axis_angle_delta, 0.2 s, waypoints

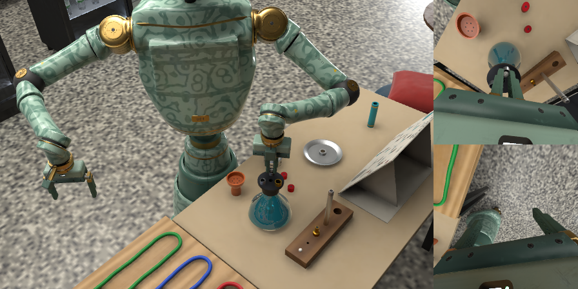R 415 -390 213, 0 0 -100, 0 -100 0, 110. L 343 223 207, -1 1 -100, 22 97 1, 11. Base. Camera 1341 94 1213, -75 -3 -67, 1 100 -6

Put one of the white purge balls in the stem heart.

right position: 0.0 0.0 0.0
left rotation: 0.09 1.00 -0.02 0.5; gripper: 2.2
base: 0.0 0.0 0.0
